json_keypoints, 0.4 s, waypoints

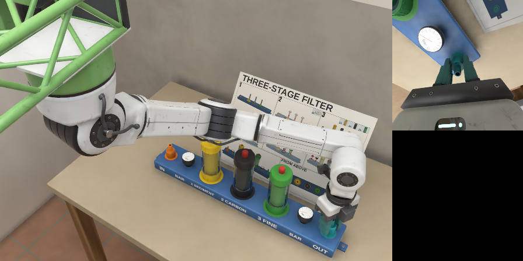R 644 -444 62, 0 0 -100, 80 -60 0, 29. Base. Camera -73 -448 1002, 65 36 -68, 46 -89 -3
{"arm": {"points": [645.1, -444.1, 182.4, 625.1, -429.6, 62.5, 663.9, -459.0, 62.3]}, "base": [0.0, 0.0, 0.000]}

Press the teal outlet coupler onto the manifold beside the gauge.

{"arm": {"points": [645.0, -443.9, 160.1, 629.6, -432.7, 40.1, 659.5, -455.2, 40.0]}, "base": [0.1, -0.1, 0.000]}
